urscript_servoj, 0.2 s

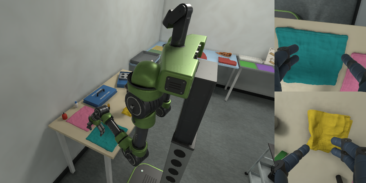R joints 14 -6 112 -35 -88 -119, 424 -369 97, 0 2 -100, -19 98 2, 42, tips 0 -30 146, 12 29 147, -12 29 146. L joints -21 -4 113 -14 -72 -159, 478 97 120, 0 0 -100, 100 0 0, 84, tips 0 51 146, 12 -50 147, -12 -50 147. Torso joints 699. Base. Camera -83 687 1014, 32 -76 -56, -90 -42 6
servoj([0.2446, -0.1004, 1.9508, -0.6075, -1.5276, -2.0767]) # right
rq_move(170) # right
set_thumb([0.000, -0.030, 0.146]) # right
set_index([0.012, 0.029, 0.147]) # right
set_middle([-0.012, 0.029, 0.146]) # right
servoj([-0.3637, -0.0659, 1.9806, -0.2465, -1.2542, -2.7770]) # left
rq_move(84) # left
set_thumb([0.000, 0.051, 0.146]) # left
set_index([0.012, -0.050, 0.147]) # left
set_middle([-0.012, -0.050, 0.147]) # left
set_torso([0.699])
set_base([0.000, 0.000, 0.0000])

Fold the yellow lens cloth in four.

servoj([0.2811, -0.0819, 1.8972, -0.5933, -1.5292, -2.0418]) # right
set_thumb([0.000, -0.030, 0.145]) # right
set_middle([-0.012, 0.030, 0.146]) # right
set_thumb([0.000, 0.052, 0.146]) # left
set_index([0.012, -0.051, 0.147]) # left
set_base([0.000, 0.000, 0.0002])
